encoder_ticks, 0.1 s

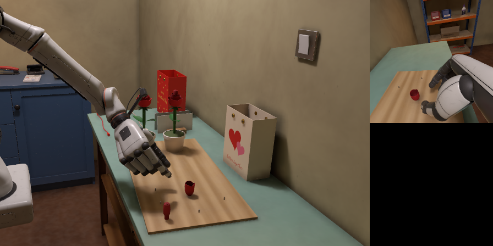R joints 4 4 130 118 -56 12, 579 -213 100, 64 -22 -74, -34 -94 -1, 23, tips 21 35 176, 21 98 179, 9 62 105, -14 57 94, -30 56 85. Torso joints 357. Camera 193 -1156 611, 40 85 -33, 91 -42 4
2090,2092,3531,3396,1409,2190,23,21,35,176,21,98,179,9,62,105,-14,57,94,-30,56,85,357

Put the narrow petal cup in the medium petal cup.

2104,2106,3526,3389,1401,2211,23,21,35,177,21,98,178,9,62,106,-14,57,94,-30,56,84,357
